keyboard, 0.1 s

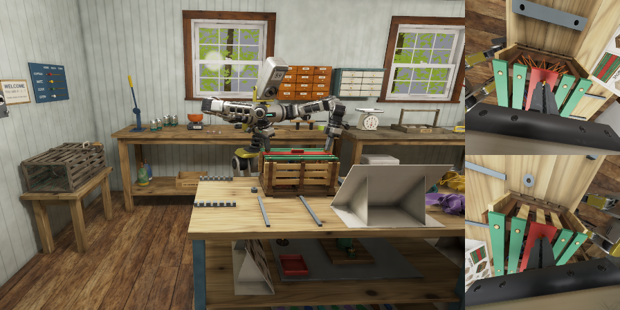R 195 350 1332, 23 96 14, -53 1 85, 3. L 528 350 1347, -18 98 -1, 4 0 -100, 3. Base. Camera 1403, 0 28 96, 100 -1 0

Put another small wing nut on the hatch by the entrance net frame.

R> x3 L> f1 e10 x3
